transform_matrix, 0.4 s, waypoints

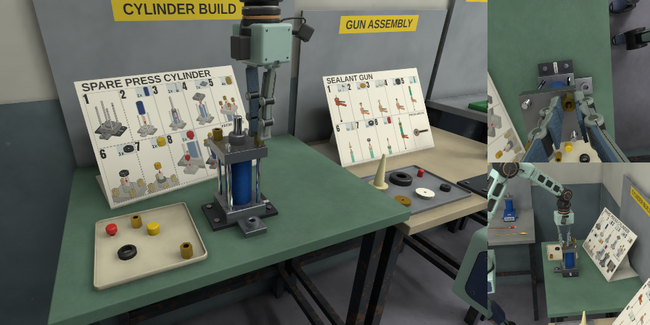R 474 182 205, 0 0 -100, -100 -7 0, 18. Base. Camera -9 458 400, 80 -40 -44, -45 -89 -1
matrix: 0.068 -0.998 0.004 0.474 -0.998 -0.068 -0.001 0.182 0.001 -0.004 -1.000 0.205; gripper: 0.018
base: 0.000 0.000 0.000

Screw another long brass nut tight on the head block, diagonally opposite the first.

matrix: -0.402 -0.916 0.003 0.474 -0.916 0.402 -0.002 0.182 0.001 -0.003 -1.000 0.205; gripper: 0.012
